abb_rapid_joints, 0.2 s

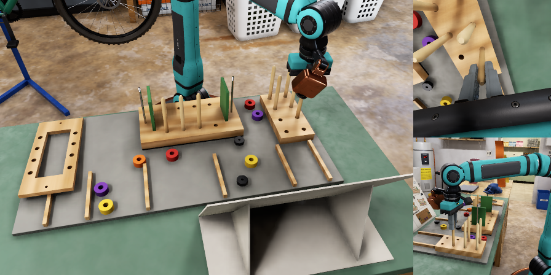R joints -39 -5 101 0 84 39, 485 338 137, 0 0 -100, 0 100 0, 11. Camera 1290 29 749, -72 2 -70, 4 100 -1
MoveAbsJ [-38.6,-5.4,101.5,-0.2,83.7,38.6], vmax, fine, tool0;
g_MoveTo 11.2;

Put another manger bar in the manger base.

MoveAbsJ [-38.6,-5.3,100.8,-0.2,84.4,38.6], vmax, fine, tool0;
g_MoveTo 0.1;
